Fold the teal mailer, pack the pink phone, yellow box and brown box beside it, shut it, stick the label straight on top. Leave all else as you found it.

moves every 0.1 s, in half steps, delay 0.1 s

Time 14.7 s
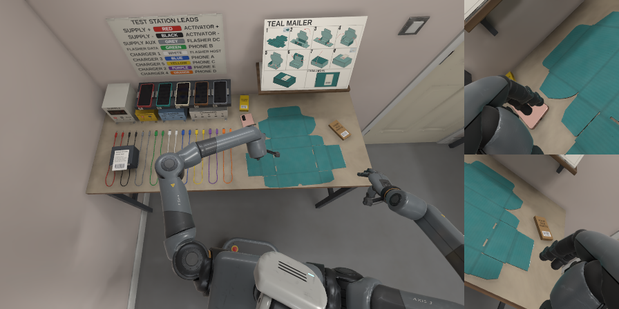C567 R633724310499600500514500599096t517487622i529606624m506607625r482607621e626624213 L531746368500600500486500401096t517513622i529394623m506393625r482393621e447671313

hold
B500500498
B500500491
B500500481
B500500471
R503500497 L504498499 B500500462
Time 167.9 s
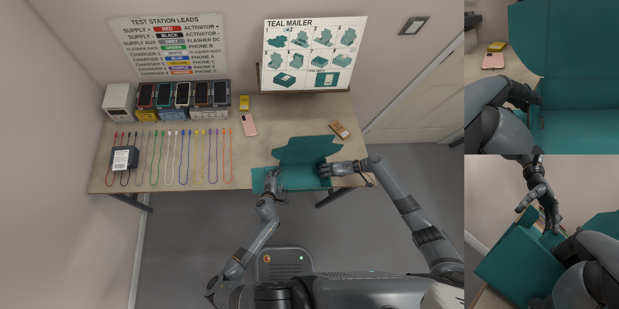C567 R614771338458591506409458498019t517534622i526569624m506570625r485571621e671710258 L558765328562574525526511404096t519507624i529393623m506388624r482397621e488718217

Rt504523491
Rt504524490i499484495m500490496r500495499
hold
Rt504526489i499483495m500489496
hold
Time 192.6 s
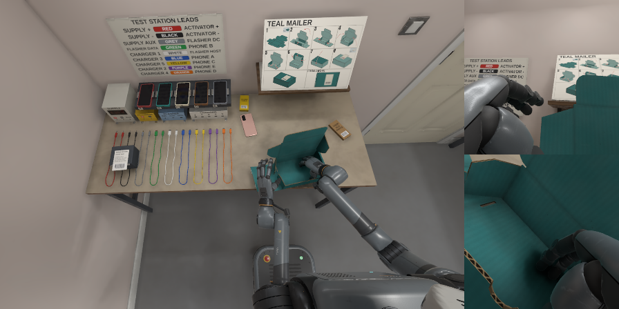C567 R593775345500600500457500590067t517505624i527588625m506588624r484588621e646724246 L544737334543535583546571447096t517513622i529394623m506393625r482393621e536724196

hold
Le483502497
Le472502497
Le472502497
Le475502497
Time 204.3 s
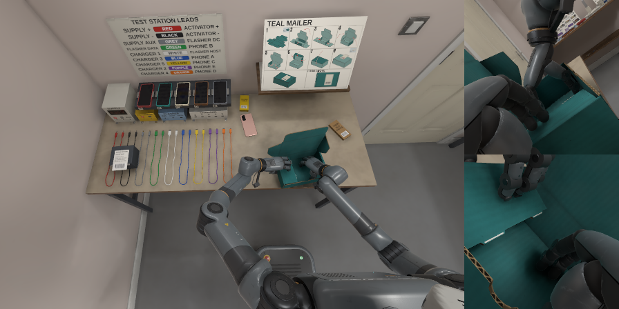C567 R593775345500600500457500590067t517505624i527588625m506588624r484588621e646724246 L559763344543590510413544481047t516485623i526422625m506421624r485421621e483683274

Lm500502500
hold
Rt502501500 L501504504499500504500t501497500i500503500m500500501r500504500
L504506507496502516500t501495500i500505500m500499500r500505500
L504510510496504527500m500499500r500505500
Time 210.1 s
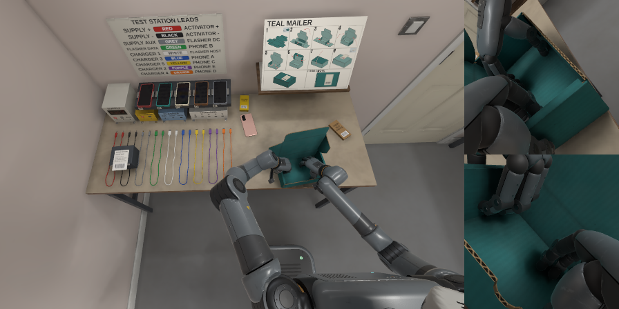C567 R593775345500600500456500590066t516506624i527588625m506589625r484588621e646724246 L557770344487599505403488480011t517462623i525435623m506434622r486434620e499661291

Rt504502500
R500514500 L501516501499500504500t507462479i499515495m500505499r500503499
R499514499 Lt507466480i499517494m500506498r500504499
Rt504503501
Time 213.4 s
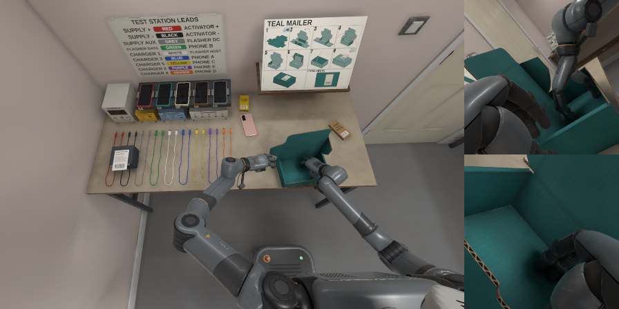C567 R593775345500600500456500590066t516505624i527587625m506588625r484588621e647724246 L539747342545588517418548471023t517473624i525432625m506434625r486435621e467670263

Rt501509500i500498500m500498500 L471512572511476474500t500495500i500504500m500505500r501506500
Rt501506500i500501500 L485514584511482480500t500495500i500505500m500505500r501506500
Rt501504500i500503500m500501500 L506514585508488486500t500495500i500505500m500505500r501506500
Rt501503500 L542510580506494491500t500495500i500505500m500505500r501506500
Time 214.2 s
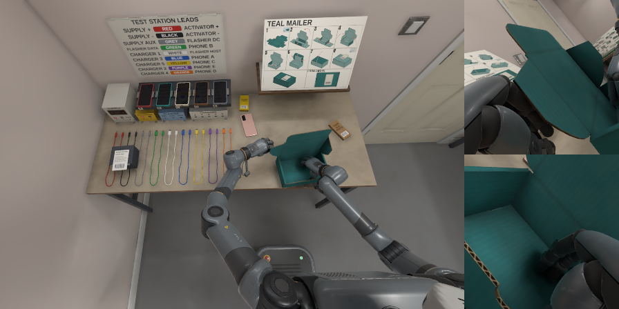C567 R593776345499600500457500590066t517504623i527587625m506586624r484588621e646724245 L545750367559574532435567464000t517461624i524444625m506446625r487448621e484688272

L515502433500490500500t500495498i500503499m500502499
L536502437500488500500t502484494i499509497m500505498
Rt501503501 L560502450500486500500t502480492i499511495m500506497
Rt502503501i500501500 L580502464500484500500t502485495i499508497m500504498
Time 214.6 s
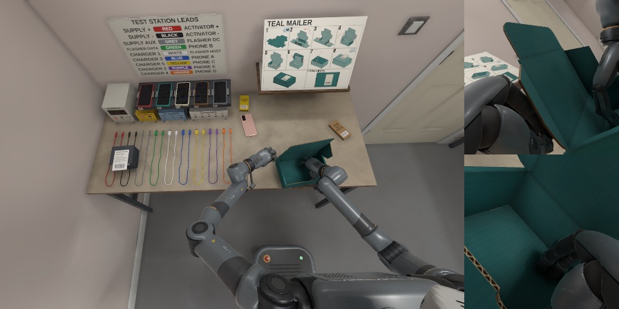C567 R592776345500600500457500590067t515503623i527587625m506587624r484588621e646724245 L549750354555574537438567459000t516457623i524449624m506449624r487449620e474690260

L589502478501480499500t501494498i500502499m500501499
R504514499 L592504492501474499500t501498499i500499500m500500499
Rt502501500i500501500m500501500 L585506505500472500500t501498499m500499500
Rt503501500 L562504525500474500500m500500501
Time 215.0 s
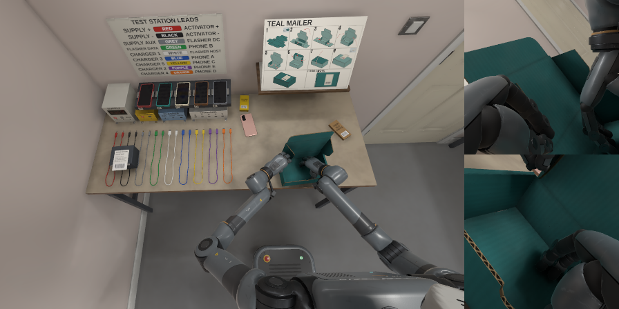C567 R593775345500600500457500590066t515505623i527588625m506588624r484588621e646724246 L566750350549574546446567449000t516458623i524447624m506449624r487449620e480705248

L536504541500478500500
L517506537500486500500m500501500r500499501
Rt503500501 L506506520m500501499
R500514497t503500501 L502502510
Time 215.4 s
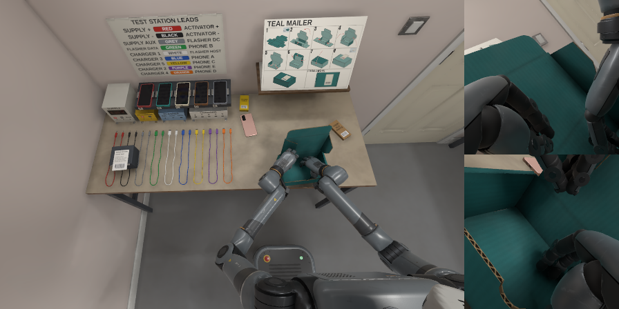C567 R593775345500600500457500590067t516505623i527588625m506588624r484588621e646724246 L572750356543574552453567443000t516458623i524446624m506449625r487450620e496718243

Rt503500501
hold
Li500502500
Rt504500500 Lt500497499
hold
Li500502499
Rt504500501
L501502496t501497499
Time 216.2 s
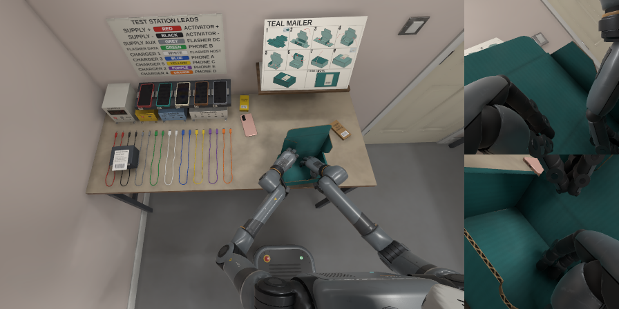C567 R593775345500600500457500590067t516505623i527588625m506588624r484588621e646724246 L572750357542574553453568443000t516458623i524447625m506449625r487450621e497718243

Rt505500501 L505500458t500509502i501490502m500489502r499492502
L509500416t500531503i503470503m500468503r498472504
L507496395t500545500i504458500m500458500r496455500
R500514494 L500494397t501538498m500469498r496461498
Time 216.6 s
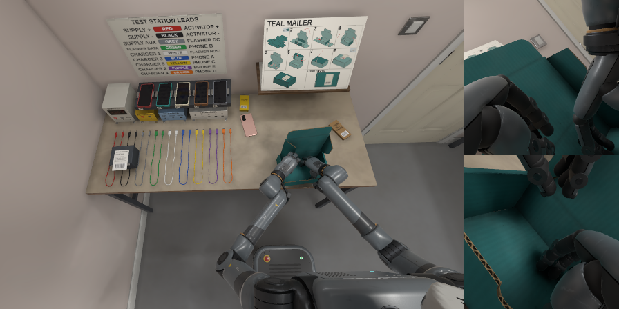C567 R593775345500600500456500590068t516504624i527588625m506588624r484588621e646724246 L573750348542574552453567443016t516468625i525435627m506436627r486440623e497721234

R497514503503504503500e503500500 L496494426i502482497m500481497
R493514516501506501500e503496514 L494496460r499492498
R488514541501508501500e493490535 L491498480497500500500t500506499
R481512562503512503500t502506500e486480557 L487498487t501506499
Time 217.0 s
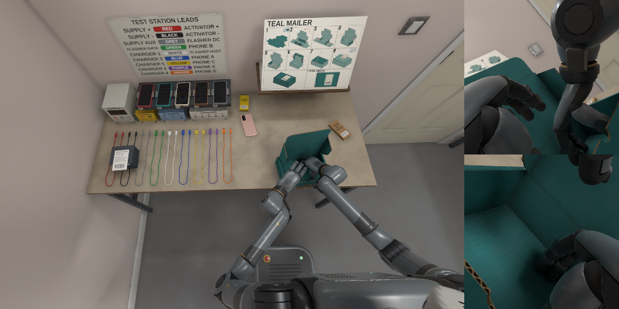C567 R592776346500600500458500591072t519500624i527588625m506588624r484588621e647723248 L573748332542573553453568443083t516502624i528402625m506403625r483401621e495722219

R475512579501518501500t500509500e482464578 L483494495m500499500
R475512588501520501500t499510500m500502501e477452589 L479494499t500501500
R477510589501518501500t499511500e463450581 L473492502t500499500
R478510585501518501500t499512500e441452568 L476492499
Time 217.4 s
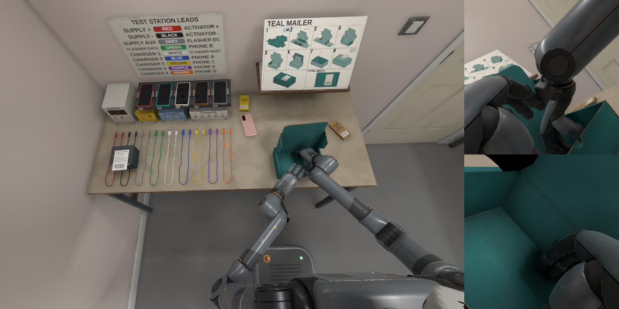C567 R587776361499600500467500595072t520499623i527588625m506587624r484588621e643715264 L569747329542574553454567442089t517507623i528402625m506401625r483401621e492720216

R482510567501516499500t499512500m500502500 L465490505
R488510544501512499500 L462492505
R495506523t499509501m500503501 L473496504
R499498510t500509501 L487498504
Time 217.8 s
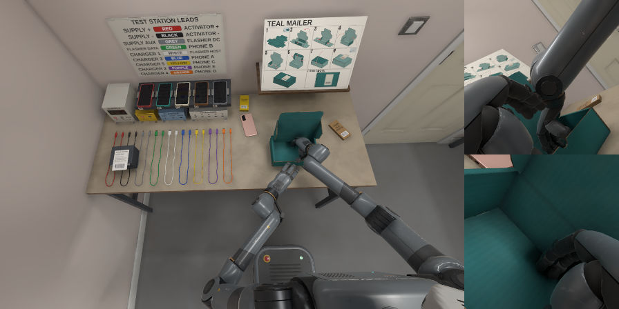C567 R583776375499600500477500597067t517504623i527588625m506588624r484588621e632706276 L562744329542574552453567442088t517506623i528402625m506401625r483401621e485716216

R501474507
R501444507m500500499
R500414500t499496500m500499499e545492508
R498398490t499493500e550490509
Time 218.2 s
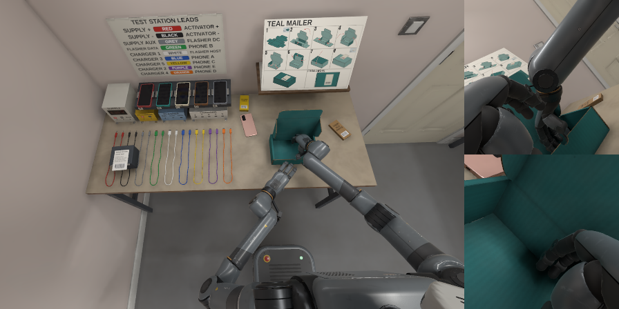C567 R583770377499600500478499598060t517513624i527588625m506590625r484588621e633706276 L561744330542574552453567442088t517506623i528402625m506401625r483401621e484715216

R497404477m500499500e535502495
R495420462t500496500
R492444434
R488462415
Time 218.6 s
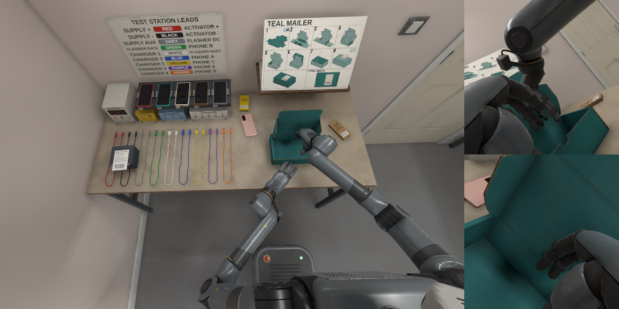C567 R583750373499600501478498598066t517506624i527588625m506589625r484588621e642707275 L561744329542574552453567442088t517506623i528402625m506401625r483401621e484715216

R491480438
R497494475
hold
hold
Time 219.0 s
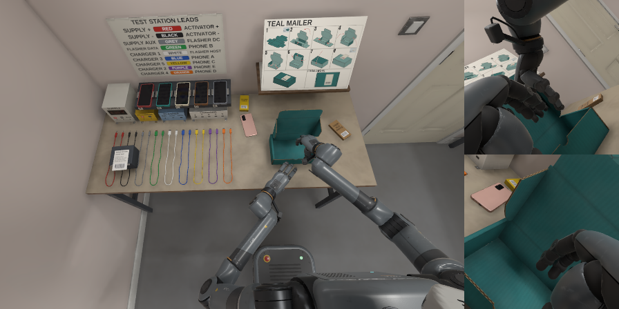C567 R581745361499600502479498598067t517505624i527588625m506589625r484588621e646711269 L561744329542574552453567443088t517506623i528402625m506401625r483401621e484715216

hold
hold
R500498497 L501498496
R500498497 L503496497
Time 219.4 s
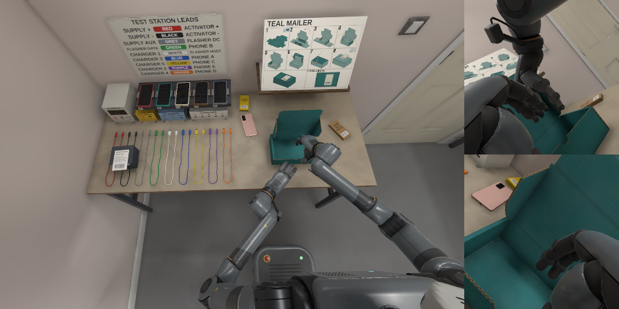C567 R581745361499600501478499598067t517505624i527588625m506589625r484588621e646711269 L561744329542574552453567442088t517506623i528402625m506401625r483401621e484715216

hold
hold
hold
hold
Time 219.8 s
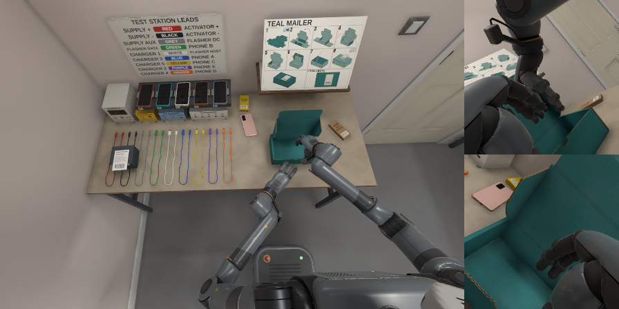C567 R581745361499600501478499598067t517505624i527588625m506589625r484588621e646711269 L561744329542574552453567442088t517506623i528402625m506401625r483401621e484715216

Li500499500m500503500r500501500
Lt499502500i500497500m500519495r501515500
Lt500505499i501495499m500544479r504542488
Lt500506499i501495499m500548458r504554465
Lt500505499m500531460r503540451
Lm500512477r501517464
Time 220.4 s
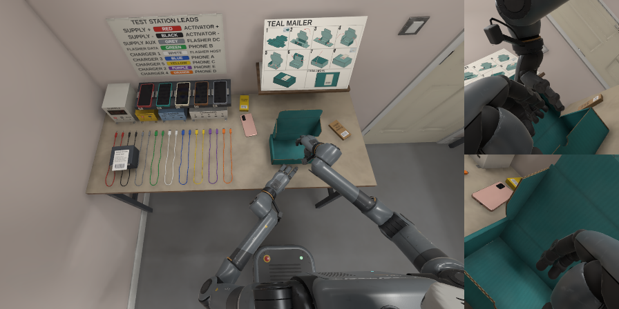C567 R581745361499600501478499598067t517505624i527588625m506589625r484588621e646711269 L561744329542574552453567442073t517510623i529397624m506445603r486443607e484715216

Lm500503493
Lm500501495r500501493
R501498499 L499498499t500499500i499505501r500500495
R524480490506494503500 L483468506496504510500t500496501i499507501
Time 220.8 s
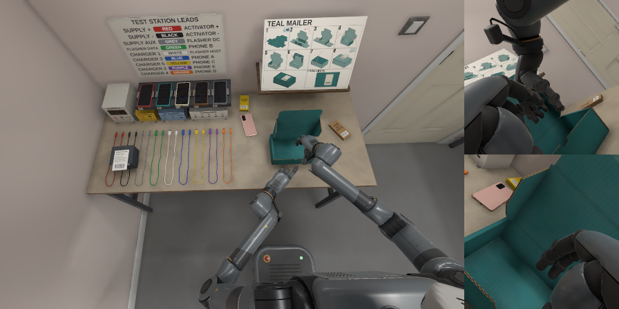C567 R581745361499600501478499598067t517505624i527588625m506589625r484588621e646711269 L561744329542574552453567442071t517513622i529395624m506456578r487460571e484715216

R551458480511486506500 L463432514489508523500t500494502
R570444474517482508500 L454410522486510528500t500494502i500504501m500500499
R575440472518482510500 L455410523485508530500t500489503i499510502m500500497r500499498e409376581
R578438472518480510500 L456412527486508528500t500498500i500500501m500500499r500500499e427364580
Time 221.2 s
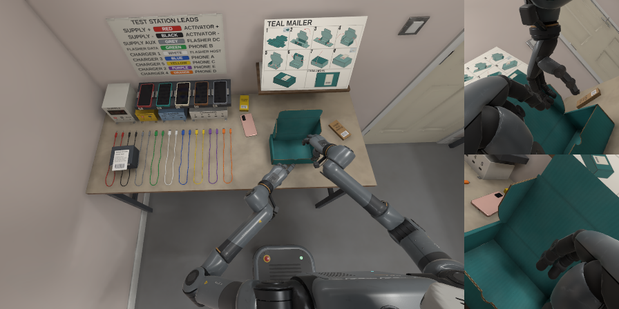C567 R590737358495600508471490595067t517505624i527588625m506589625r484588621e657713263 L554732331534582545442557441062t517507624i528402625m506456575r487460567e470702226

R578436472516480510500 L459418530486510526500t500498501i500504501e447356574
R576436471516480510500 L462426536488508524500t500492501i499510500m500500498r500500498e468366564
R576436471518480510500 L465430539489506523500t500485502i499517500m500500497r500500497
R575440472518480510500 L466436543490506521500t500505499i501492499m500500501r500500501
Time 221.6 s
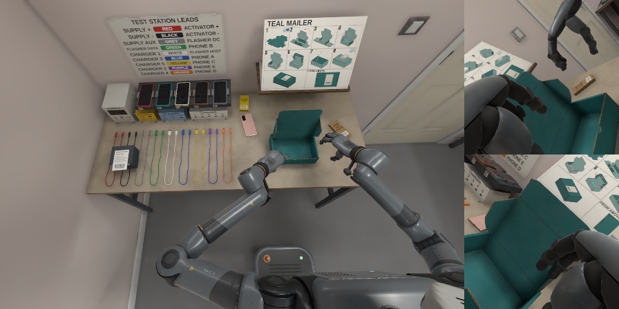C567 R607724352485597520459475588067t517505624i527588625m506589625r484588621e674710252 L545716337519592535429537440052t517502625i527410627m506456574r487460566e458673242

R576440474517480511500 L466438546490506518500t500510498
R576440474517480511500 L471442550490506518500i501487498m500500503
R576438474517480511500 L472444554490506518500
R578438475517480511500 L477448558490506516500
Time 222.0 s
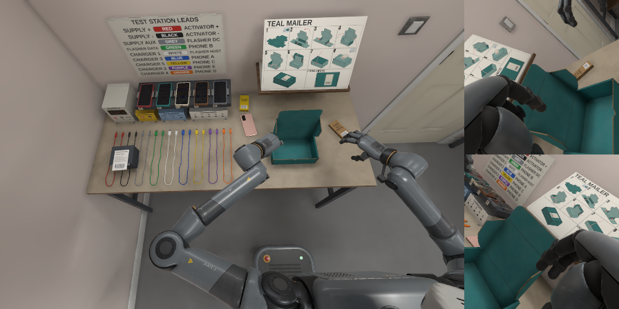C567 R623711347474592531449460576067t517505624i527588625m506589625r484588621e689702240 L537703347506596528422522441059t517505624i528403626m506456574r487460566e459658251

R576438477517480511500e538458450 L478452562492506514500i500499500
R576438477516482510500e521476459 L478458568492504514500
R575440478516482510500 L481466568493504513500
R552458484513486507500 L488478547497502509500
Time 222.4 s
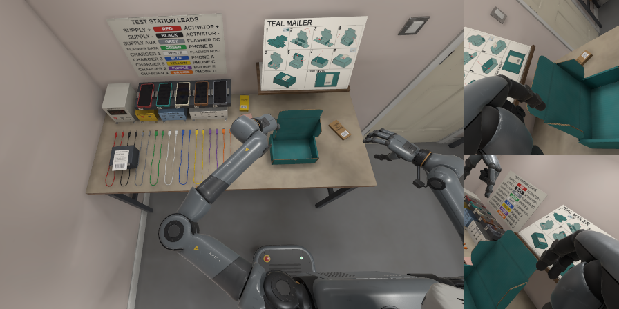C567 R639697342462585538443447562067t517505624i527588625m506589625r484588621e698694229 L531693360496598521418509444060t517506624i528402625m506456575r487460566e465656263

R521484493 L496492518
R504498499
L497498497500500500500
L499500499
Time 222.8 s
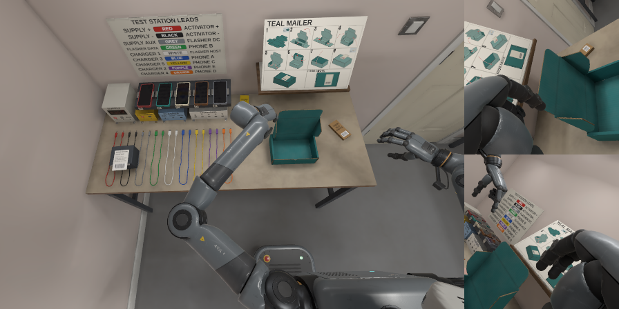C567 R645692339457581540441441555067t517505624i527588625m506589625r484588621e698694226 L530690367493598520417505445060t517506624i528402625m506456575r487460566e469655269

hold
hold
hold
R500500500
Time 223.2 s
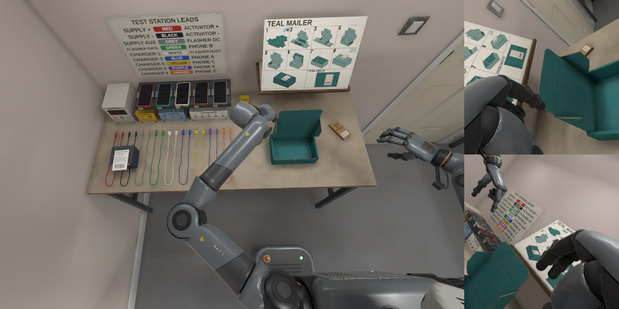C567 R645692340457581540441442556067t517505624i527588625m506589625r484588621e698694227 L530690367493598519417505445060t517506624i528402625m506456575r487460566e469655269

R501500501
hold
hold
hold
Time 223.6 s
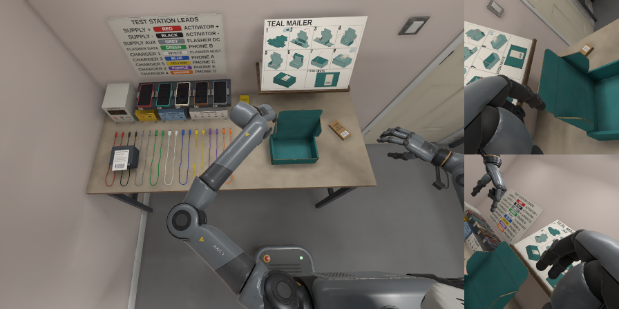C567 R646692340457581540441442556067t517505624i527588625m506589625r484588621e698694227 L530690366493598519417505445060t517506624i528402625m506456575r487460566e469655269

B500500503
B500500511
B500500522
R497500500 L496500499 B500500532
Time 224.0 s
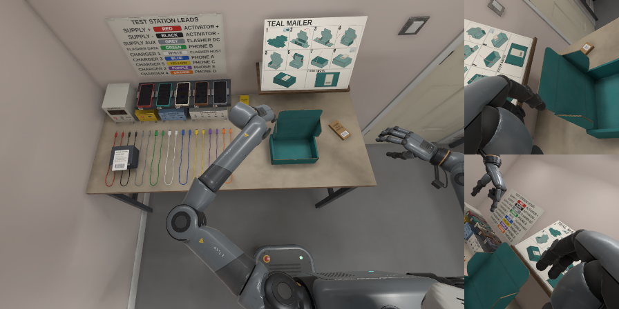C567 R643692341457581539440442555067t517505624i527588625m506589625r484588621e698694228 L527690365492598519418505443060t517506624i528402625m506456575r487460566e468655268

R494500500 B500500541
B500500548
R497498500 B500500556
L499500499 B500500562
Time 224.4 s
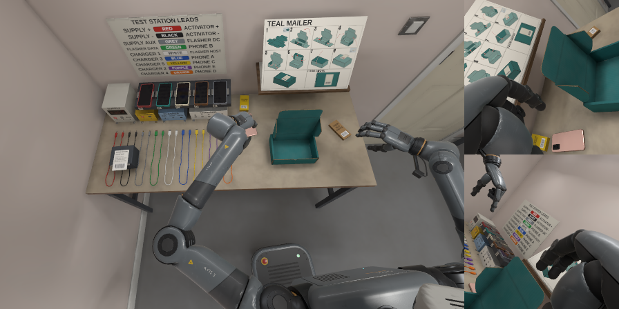C567 R625692348452581533433442546067t517505624i527588625m506589625r484588621e694694241 L506690357490598518426505433060t517506624i528402625m506456575r487460566e461655254

B500500568
R497500500 B500500573
L497498497 B500500578
B500500580
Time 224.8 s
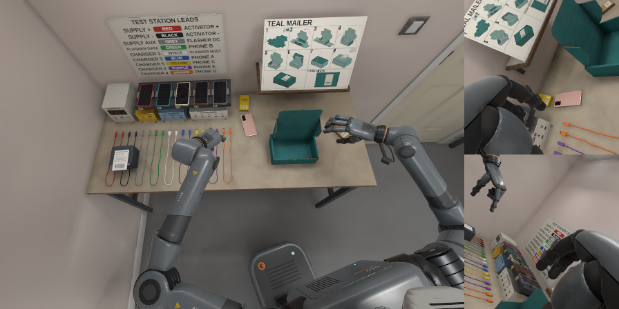C567 R594692354446581523425442532067t517505624i527588625m506589625r484588621e684694263 L476690338486598516441505419060t517506624i528402625m506456575r487460566e454655229

B500500582
B500500584
B500500584
B500500581
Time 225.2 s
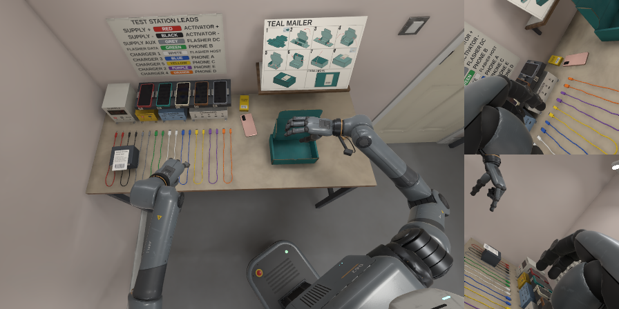C567 R556692352442581509420442513067t517505624i527588625m506589625r484588621e667694286 L446690308483598512462505407060t517506624i528402625m506456575r487460566e451655197

B500500577
B500500573
B500500569
L501500501 B500500563
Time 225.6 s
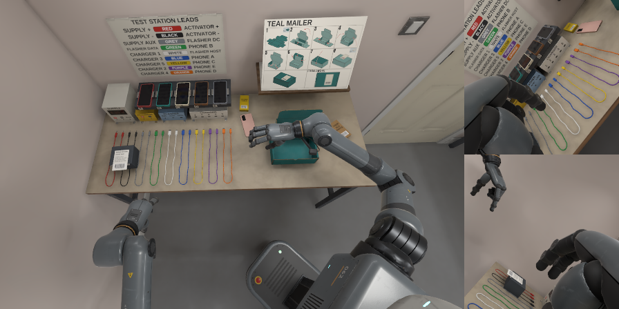C567 R523692343442581495419442494067t517505624i527588625m506589625r484588621e645694304 L426690275481598508485505401060t517506624i528402625m506456575r487460566e456655167

B500500556
R503500500 B499500550
L501498501 B499500541
B500500532
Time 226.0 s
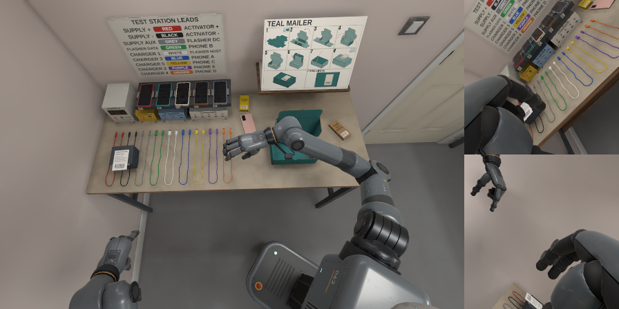C567 R501692331444581486421442481067t517505624i527588625m506589625r484588621e626694313 L416690248480598505501505400060t517506624i528402625m506456575r487460566e464655146

L503498503 B501500522
R501500504 B500500513
R503502506 L500502506 B501500505
B507500500
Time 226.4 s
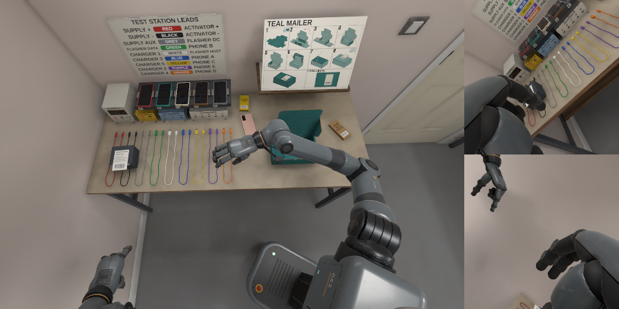C567 R494692326444581483422442476067t517505624i527588625m506589625r484588621e618694316 L414690239480598503507505400060t517506624i528402625m506456575r487460566e469655138

B516500499
B526500499
B536500499
B545500499
